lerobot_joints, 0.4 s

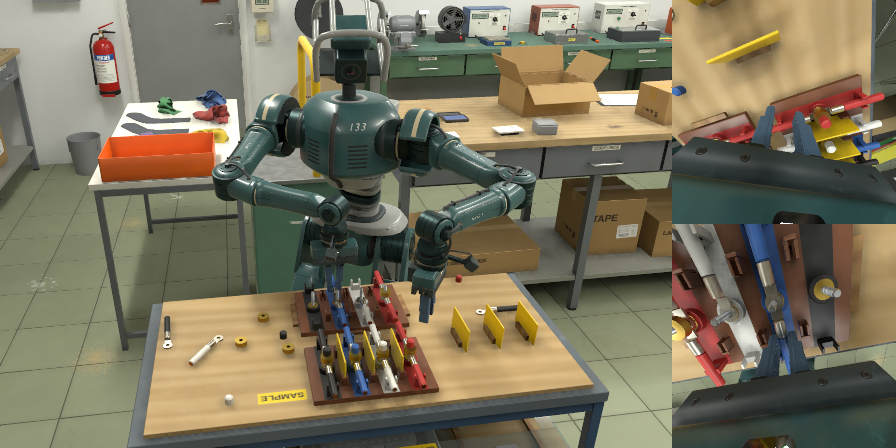R joints 79 -2 -92 85 -101 88 57, 385 100 61, 0 0 -100, 52 -86 0, 13. L joints 81 61 -82 89 86 -89 117, 493 363 112, 1 -1 -100, 100 -2 1, 26. Torso joints 419. Base. Camera 1666 626 903, -83 -34 -44, -38 93 0
{"right_j1.pos": 79.3, "right_j2.pos": -2.0, "right_j3.pos": -92.0, "right_j4.pos": 85.3, "right_j5.pos": -100.6, "right_j6.pos": 87.7, "right_j7.pos": 56.7, "right_grip.pos": 12, "left_j1.pos": 81.3, "left_j2.pos": 60.8, "left_j3.pos": -82.3, "left_j4.pos": 89.3, "left_j5.pos": 86.0, "left_j6.pos": -89.1, "left_j7.pos": 116.9, "left_grip.pos": 24, "t1.pos": 418.8, "forward.pos": 0.0, "left.pos": 0.0, "turn_left.pos": 0.0}

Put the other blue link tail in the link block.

{"right_j1.pos": 79.2, "right_j2.pos": -2.0, "right_j3.pos": -92.1, "right_j4.pos": 85.3, "right_j5.pos": -100.7, "right_j6.pos": 87.6, "right_j7.pos": 56.7, "right_grip.pos": 26, "left_j1.pos": 81.3, "left_j2.pos": 60.8, "left_j3.pos": -82.3, "left_j4.pos": 89.3, "left_j5.pos": 86.0, "left_j6.pos": -89.1, "left_j7.pos": 116.9, "left_grip.pos": 24, "t1.pos": 418.8, "forward.pos": 0.0, "left.pos": -0.1, "turn_left.pos": 0.0}
